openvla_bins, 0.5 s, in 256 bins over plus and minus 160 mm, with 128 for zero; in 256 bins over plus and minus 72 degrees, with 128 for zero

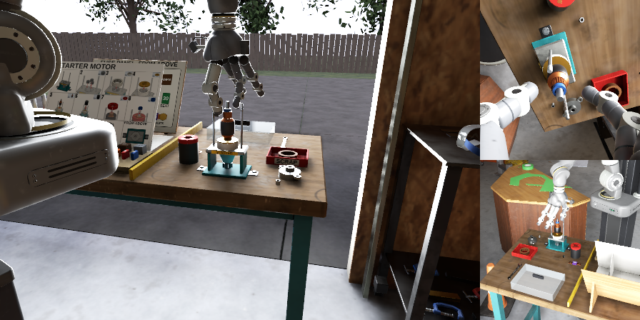R -32 -145 822, 3 92 39, 53 -34 77, 59, tips 0 -42 176, 30 123 158, 0 40 178, -30 121 160. Base. Camera 329, 1 -94 -34

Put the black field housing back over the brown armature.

85 107 152 125 149 138 113 128 128 128 128 128 128 128 128 128 128 128 128 128 128 128
